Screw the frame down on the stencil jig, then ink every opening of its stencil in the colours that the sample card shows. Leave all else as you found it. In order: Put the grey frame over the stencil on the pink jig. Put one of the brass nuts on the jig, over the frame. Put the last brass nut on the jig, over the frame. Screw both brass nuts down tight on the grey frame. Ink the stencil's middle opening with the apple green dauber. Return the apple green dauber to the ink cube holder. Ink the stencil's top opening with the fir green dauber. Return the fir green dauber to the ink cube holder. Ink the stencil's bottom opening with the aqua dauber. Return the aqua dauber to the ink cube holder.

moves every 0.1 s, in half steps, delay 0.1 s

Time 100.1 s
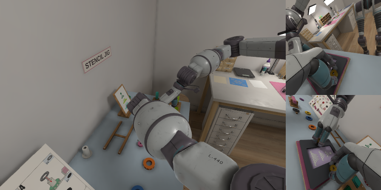C535 R540641410501600500404501471018t520537653i534576655m509576654e654566488 L528642373500600501414500449017t520462652i534423654m508425653e552562268

R500500500503588501500 L504498500498590501500e502488602
R501500502503596498500 L504498500497596502500
R501500502503606498500e428564449 L505500502497606502500e508474601
R501500502503600498500 L504498500496600500500
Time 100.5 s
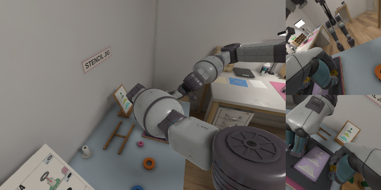C535 R540640410500600499405501531019t521537653i534576655m509576654e649577483 L528642374500600502400500508017t521462653i535423654m508425653e553561287

R501500502506562499500 L504498500496564500500
R501500502505524497500
hold
Lt503465486m500511495
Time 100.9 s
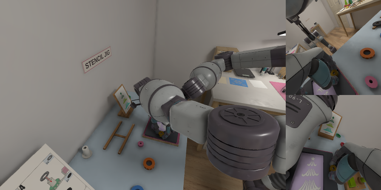C535 R540641410499600499429500571019t521537653i534576654m509575654e639585475 L528642374501600501415500552017t523463653i535423654m508427653e554558297

Rt504524492i498488496m499490496 Lt502477492i497513496m500507497
R501498502t501506499i500497499m500498499 L502498499498498501500t500494499i499503499m500502499
R501498502501498497500t500499500i500501500m500501500 Lt500501500i500499500m500499500
R501498502501496497500 L501498497498496501500
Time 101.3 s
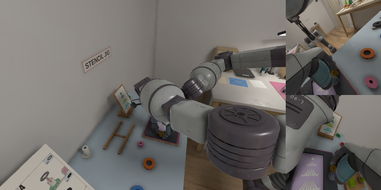C535 R540640410500600500430500571021t521535653i534577655m508576654e639585475 L529642374501600500415500552019t523464653i535422655m508426653e554558298

R501498502500496500500i499501500m500501500 L501498497t500500499m500499500
R503500501500496500500t500500499 L501498497500496500500i500499500
R503500501500484500500t500498500i500503500m500504500 L499498498500486500500t500502500i500496500m500496500
R500500500499444498500t500496500i500506500m500505500e540460535 L499498498500456500500t499503500i499495500m500493500e495506471
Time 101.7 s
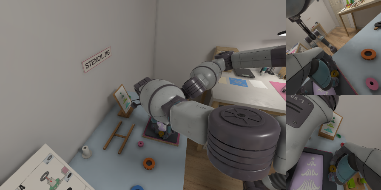C535 R540640411500600500427500568024t522534653i533579655m508578654e640585476 L529641374501600500413501550023t523467653i535421655m508425653e554558297

R500500500499406498500t500497500m500505500 L499500498498428501500m501493501
R501498502498396501500t500499500i500503500 L498498497498420501500t499501500m501495501e491512431
R502500499497402502500t500501500 L499500498500424500500t499499500
R500500500496410500500 L499500498502432499500
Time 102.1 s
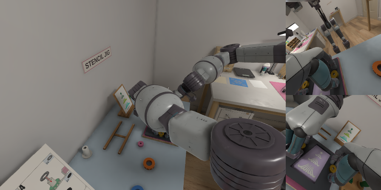C535 R540640410501600502401501514033t521531653i533584655m509583654e649576483 L529641374500600499400500505032t522469653i534416655m509417654e553560289

R498498501496418500500t500501500e521454521 L499500498502438499500e498508430
R500500500496424500500e503448514 L499500498502442499500
R498498501496430500500e488442511 L499498498503446501500
R499500503496434500500e478450506 L499500498503448501500
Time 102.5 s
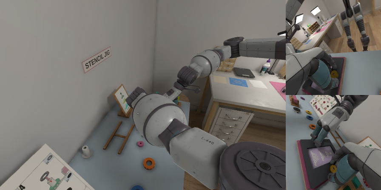C535 R540640410500600501409501458032t522532653i533584655m509583654e653566488 L528641373500600499407500462031t521468653i534416655m509417654e552561275

R499500503497438499500 L499502498502450499500
R498498501497438499500 L499500498502452499500
R498500501497434499500 L499500498500450500500e504496442
R497500499497430499500 L499500498501448502500
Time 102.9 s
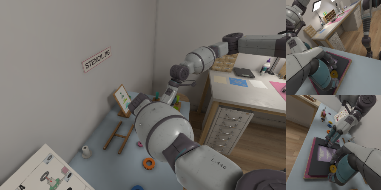C535 R540640410500600501436500423032t522532653i533584655m509583654e649560488 L528641373500600499426500433031t521468653i534416655m509417654e552562263

R499500498499428498500 L499500498501446502500e505484440
R499500498499420498500 L501500497502440499500
R499500498499410498500e423516461 L499498498502430499500e504466441
R498500497498406497500 L501500497503428501500e499446450
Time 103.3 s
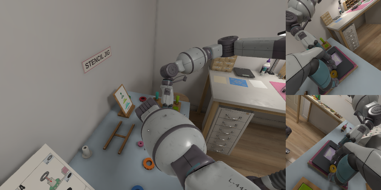C535 R540640410499600500485500401032t522532653i533584655m509583654e641564484 L528641373501600499459499409031t521468653i534416655m509417654e553559252

R499498498501416497500 L501500497501436502500e497428470
R499500498501428497500 L501500497501446502500
R500498500501434497500 L500496500501450502500e495432498
R502502499501436497500 L503502498500452500500e496456497
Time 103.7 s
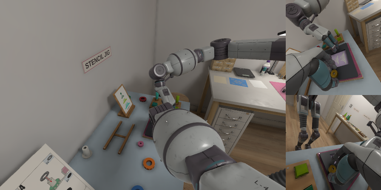C535 R540640410499600499541499409032t522532653i533584655m509583654e626565476 L528641373500600499502499400031t521468653i534416655m509417654e552547246

R500500500502436499500 L503500501500454500500e502498487
R499500498502436499500 L502500499500454500500e509546475
R498500497502436499500 L500500500501454502500e515574469
R499500498502456499500 L499500498501466502500
